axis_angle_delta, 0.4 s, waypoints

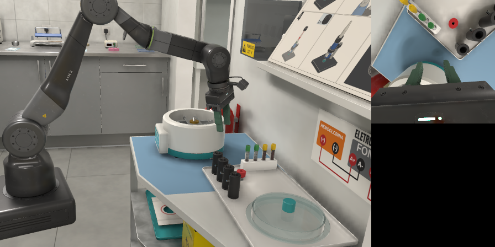R 641 -184 146, 21 -2 -98, -84 -52 -18, 45. Base. Camera -16 -1128 532, 45 83 -32, 88 -46 5

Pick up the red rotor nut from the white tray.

position: 0.9 -8.2 -3.8; rotation: 0.14 0.31 -0.94 30.5
